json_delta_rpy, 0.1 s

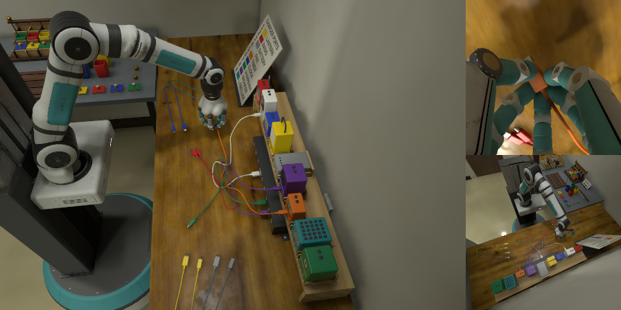R 552 180 41, -1 2 -100, 30 -95 -3, 13, tips 0 -24 145, 13 -4 148, 6 8 145, -7 8 145, -14 -4 148. Base. Camera 513 -667 906, 8 62 -78, 99 -12 1

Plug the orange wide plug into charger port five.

{"arm": {"grip": 0.00, "thumb": {"thumb_x": 0.0, "thumb_y": -1.0, "thumb_z": 1.0}, "index": {"index_x": 1.1, "index_y": 0.0, "index_z": 1.0}, "middle": {"middle_x": 1.0, "middle_y": 1.1, "middle_z": 0.2}, "ring": {"ring_x": -1.1, "ring_y": 1.1, "ring_z": 0.2}, "little": {"little_x": -2.0, "little_y": 0.0, "little_z": 1.1}}}
